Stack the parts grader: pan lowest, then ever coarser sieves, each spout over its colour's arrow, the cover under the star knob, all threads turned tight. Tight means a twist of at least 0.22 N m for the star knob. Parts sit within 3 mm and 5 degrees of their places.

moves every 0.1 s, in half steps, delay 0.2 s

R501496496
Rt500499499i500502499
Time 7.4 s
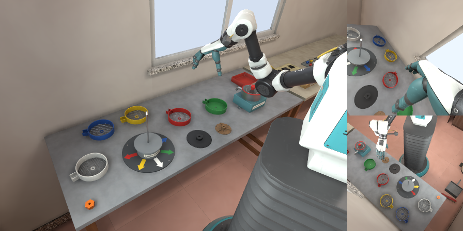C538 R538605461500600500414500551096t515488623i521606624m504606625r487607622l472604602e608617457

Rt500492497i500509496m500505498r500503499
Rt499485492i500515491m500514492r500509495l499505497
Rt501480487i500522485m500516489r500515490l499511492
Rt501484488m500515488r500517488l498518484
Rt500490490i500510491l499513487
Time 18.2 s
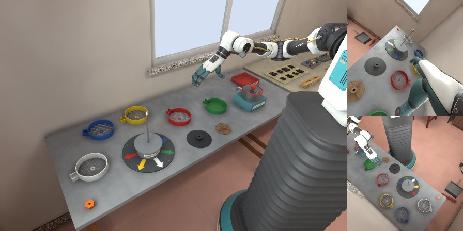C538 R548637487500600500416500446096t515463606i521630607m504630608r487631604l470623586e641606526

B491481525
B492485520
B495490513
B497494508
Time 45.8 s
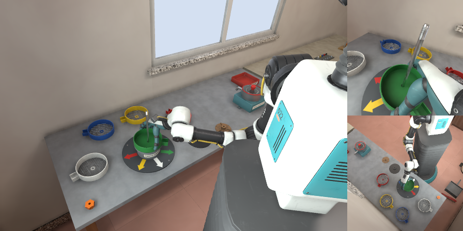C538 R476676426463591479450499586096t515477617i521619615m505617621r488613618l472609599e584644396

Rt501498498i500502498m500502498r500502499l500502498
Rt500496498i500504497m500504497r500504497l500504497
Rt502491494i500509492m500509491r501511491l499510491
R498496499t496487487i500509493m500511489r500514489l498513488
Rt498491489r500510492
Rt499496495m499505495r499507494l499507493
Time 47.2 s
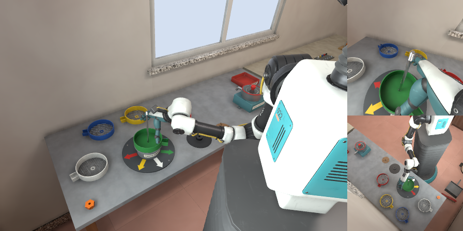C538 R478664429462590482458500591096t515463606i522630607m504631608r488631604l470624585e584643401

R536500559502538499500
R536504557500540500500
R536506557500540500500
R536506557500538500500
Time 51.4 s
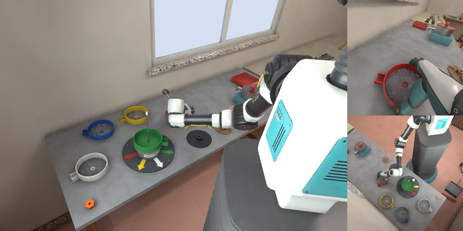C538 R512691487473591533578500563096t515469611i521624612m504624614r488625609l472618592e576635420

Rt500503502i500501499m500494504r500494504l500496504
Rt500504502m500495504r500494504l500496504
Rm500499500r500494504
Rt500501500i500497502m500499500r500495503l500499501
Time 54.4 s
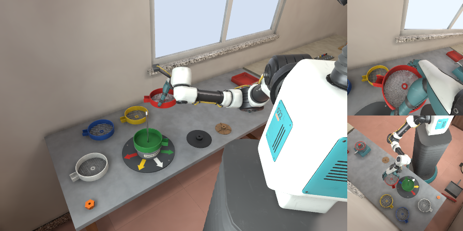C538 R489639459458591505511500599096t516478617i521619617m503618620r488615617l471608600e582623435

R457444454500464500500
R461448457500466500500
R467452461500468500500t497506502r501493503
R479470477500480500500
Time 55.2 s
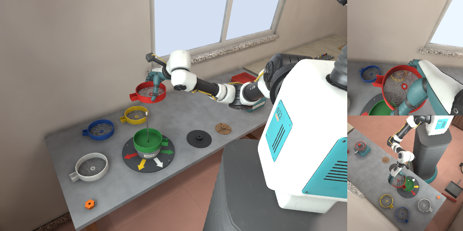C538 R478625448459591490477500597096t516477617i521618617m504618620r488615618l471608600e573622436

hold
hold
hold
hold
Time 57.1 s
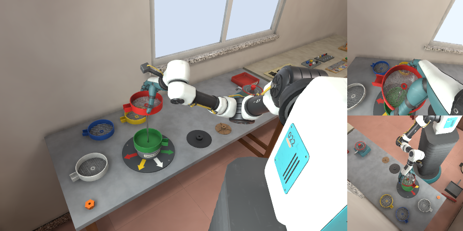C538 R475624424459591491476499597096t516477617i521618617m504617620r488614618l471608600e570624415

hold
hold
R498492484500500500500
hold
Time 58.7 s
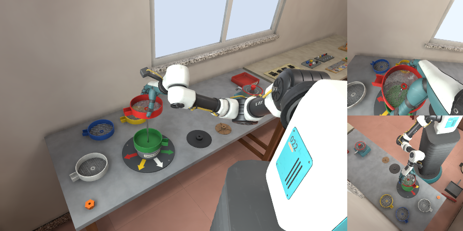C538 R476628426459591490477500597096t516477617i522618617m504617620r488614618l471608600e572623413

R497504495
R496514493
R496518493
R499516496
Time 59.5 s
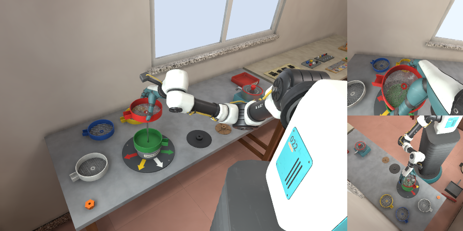C538 R475632425459591490477500597096t516477617i522618617m504617620r488614618l471608600e572627410

R499532496
R499566496
R501588496
R499586498
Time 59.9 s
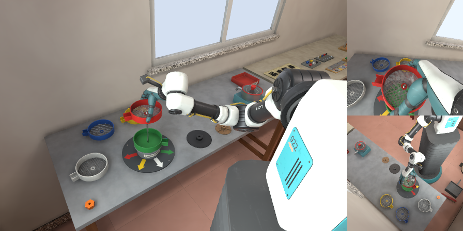C538 R475636425459591490477500597096t516477617i522618617m504617620r488614618l471608600e572628408

R499588498
R501586498
R501578496
R501572498
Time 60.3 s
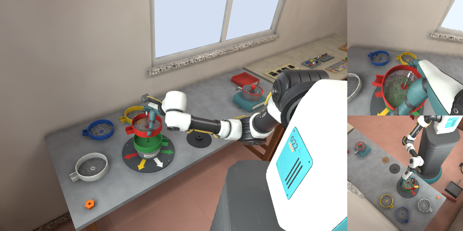C538 R475656425459591490477500597096t516477617i522618617m504617620r488614618l471608600e578636396

R499550498
R499530498
R499510498
hold
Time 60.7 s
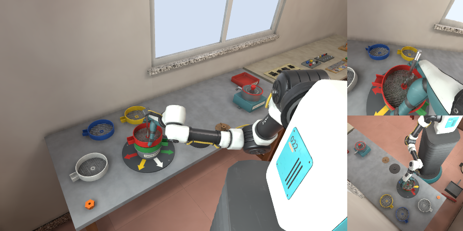C538 R475668425459591490477500597096t516477617i522618617m504617620r488614618l471608600e579639391

hold
R499500498
hold
Rt498504502i499495503m501495502r500496502
R499498498t499500500i499500500m500500501r499500500
Rt501498498i500502498m500502498r500502499l500502498
Rt500496497i500504496m500504496r500503497l500504497
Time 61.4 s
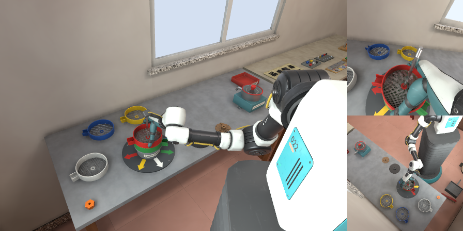C538 R475668425459591491477500597096t516477617i522618617m504618620r489614618l471608600e579639390

Rt500492495i500508493m500510491r501510492l498514487
Rt497488488i499510491m500513488r500513489l499513489
Rt498492492i499507494m500508492r500510492l499509491
Rt499497495r499507494l499505494
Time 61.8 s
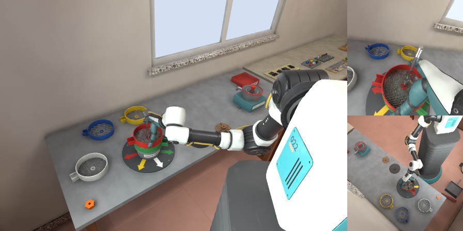C538 R475668425459591490477500597096t517472614i522623613m504623616r488619614l471614595e579639391

Rt500499499r499503497
R499494498
hold
hold
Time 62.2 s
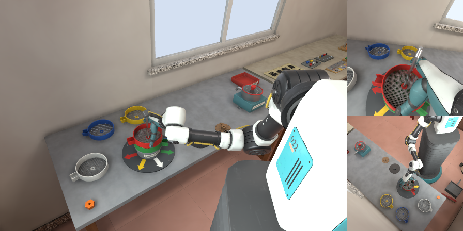C538 R475668425459591490477500597096t515464606i521630607m504631608r488631605l470623586e579639391

hold
R499464498
R498430501
R491402505502494499500
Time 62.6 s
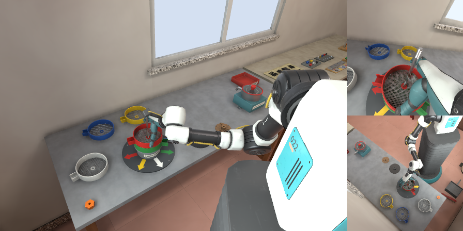C538 R475668425459591490477500597096t515463606i521630607m504631608r487631604l470624585e579639392

R482400509502488499500
R456408508500484500500
R431430498500484500500
R414462473500484500500
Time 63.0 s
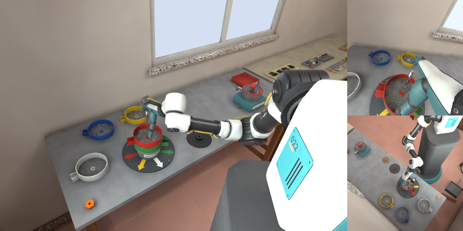C538 R473649427459591489472499596096t515463606i521630607m504631608r487631604l470624585e574632403

R409492448500484500500
R412514433500484500500
R415524432500484500500
R418532435500484500500
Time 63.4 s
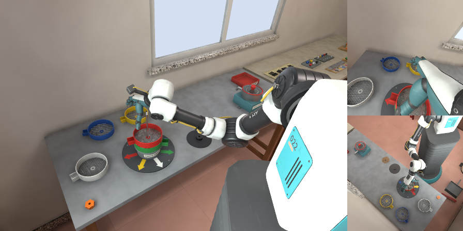C538 R456644420461591483461500592096t515463606i521630607m504631608r487631604l470624585e553638388

R419540439500484500500
R420546443501484502500
R422550448501486502500
R424558454501486502500
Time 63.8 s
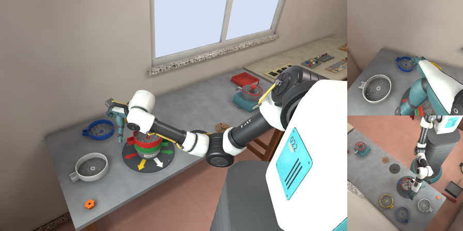C538 R441650409463591479452501588096t515463606i521630607m504631608r487631604l470624585e542638375

R426564462500486500500
R435572472500486500500
R445576482501488502500
R466574490501490502500
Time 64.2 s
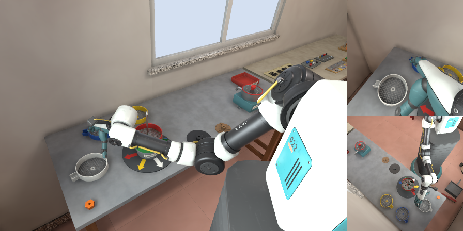C538 R426662399466591476443501582096t515463606i521630607m504631608r487631604l470624585e532635367

R484564496501494502500
R498538501
hold
R502496499
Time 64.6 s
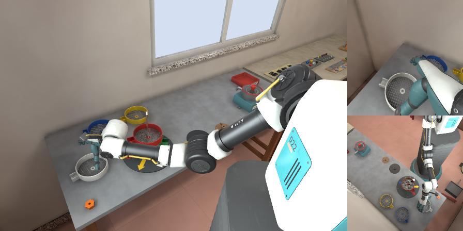C538 R417678396468591473437500577096t515463606i521630607m504631608r487631604l470624585e525630365

hold
hold
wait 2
R504496499
hold
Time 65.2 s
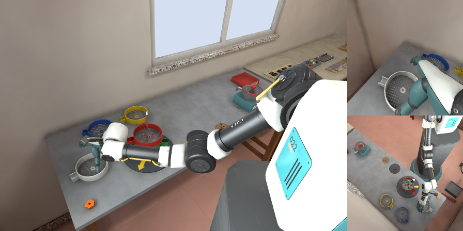C538 R417679397467591473437500578096t515463606i521630607m504631608r487631604l470624585e525630365

hold
hold
R502526499
R504556499
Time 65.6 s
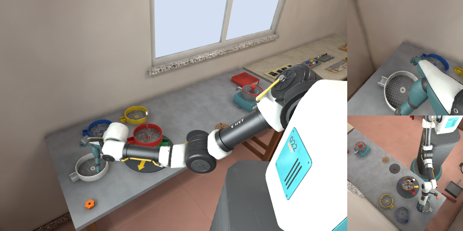C538 R417679397467591473437500578096t515463606i521630607m504631608r487631604l470624585e526631365

R504564499
R501544498
R501520498
R503506497
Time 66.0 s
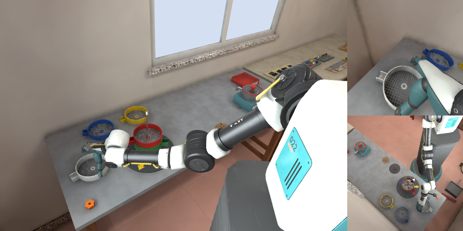C538 R418690397467591473437500578096t515463606i521630607m504631608r487631604l470624585e524629366

hold
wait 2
Rt500505505i500495505m500495505r500495505l502495506
hold
Ri500495504m500495504r500495504l502495505
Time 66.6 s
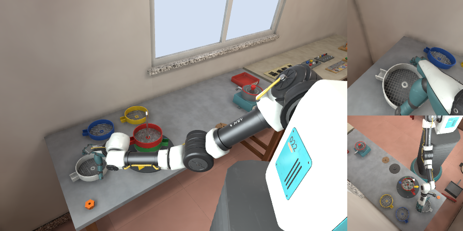C538 R418691397467591473437500578096t515463606i521630607m504631608r487631604l470624585e524629365

Rt500503503i500494505m500494505r500494504l501495505
Rt500503502i500494504m500494504r500494504l500495505
Rt500503502i500495504m500494504l500495504
Rt500503502i500501499m500494504r500496503l500495504
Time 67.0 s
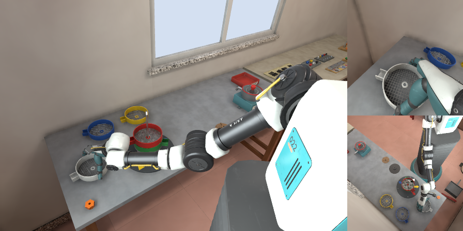C538 R418691397467591473437500578096t515469612i521623613m504624615r488624610l472615594e524629366

Rt500503502m500495504r500496503l500495503
Rt500503502m499500500r500496503l500495503
Rt500501500i500497502m500499500r500496503l500502499
Rt500505503i500493504m500498500
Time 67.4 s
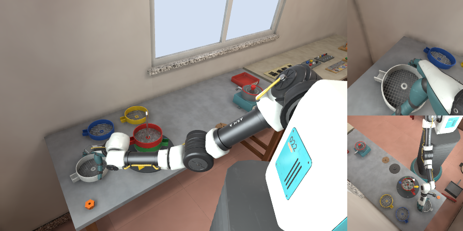C538 R418691397467591473437500578096t515472614i521623613m504618619r488618614l472609599e524629366

Rt500509504i500491504m500494501
Rt499510505i500492504m500493502r500499501
Rt499512504i500491504m500491503r500496502l500498502
Rt499511504
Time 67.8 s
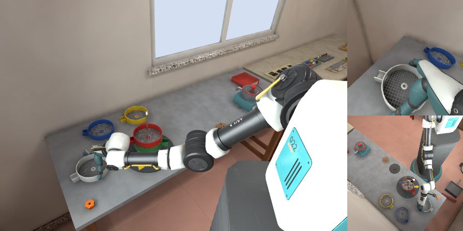C538 R418691397467591473437500578096t516476616i521618616m504618618r488615617l472611597e524629365

Ri499491504m500491503r500497501
hold
R501490498m500490503
R501462498
R501426498500498500500
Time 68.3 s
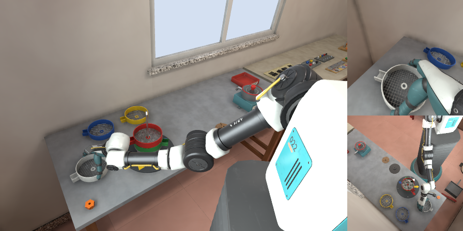C538 R418691397467591474437500578096t517478617i521618616m504618619r487614617l472609599e524629365

R502394501500486500500t497508503r501497501
R507382502500474500500
R512378505500466500500
R520382505500464500500
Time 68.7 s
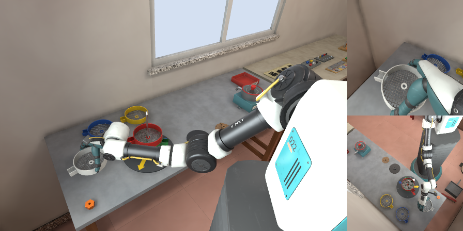C538 R418673397469591471431500572096t516478617i521618616m504617619r487614617l472609599e527631368

R527380509500460500500
R534384512500460500500
R540388516500460500500t498508502i500491504
R547394521500460500500
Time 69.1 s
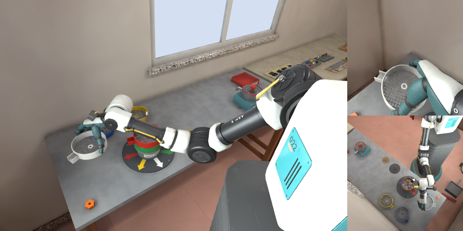C538 R423651399478591464415500552096t515478617i521618617m504617619r487614617l472609599e529630378

R553402527500458500500
R554410533499458498500t497506502i500490504m501490503r500496502
R555416541499460498500
R555426550500460500500
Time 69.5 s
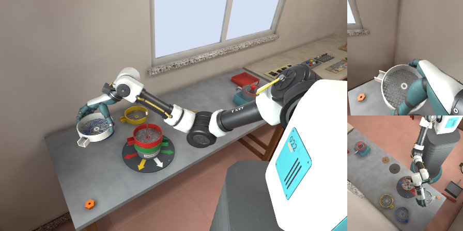C538 R433632404489591460403500526096t516479617i521618617m504618619r487614617l472609599e532623395

R548446564498460501500t497506502i499490504r501494502
R542466572498460501500
R550490563498460501500
R564508547500460500500
